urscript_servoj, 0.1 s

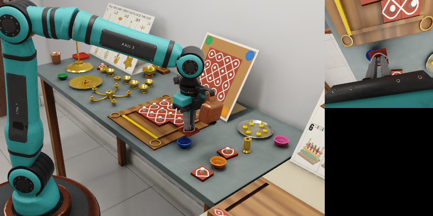R joints 38 1 105 0 73 42, 535 -367 76, 0 -1 -100, 98 17 0, 11. Camera -83 -1249 703, 45 76 -46, 86 -51 0
servoj([0.6574, 0.0202, 1.8376, -0.0029, 1.2756, 0.7384])
rq_move(229)

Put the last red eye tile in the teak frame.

servoj([0.5655, -0.0569, 1.9237, 0.0055, 1.2690, 0.8450])
rq_move(255)
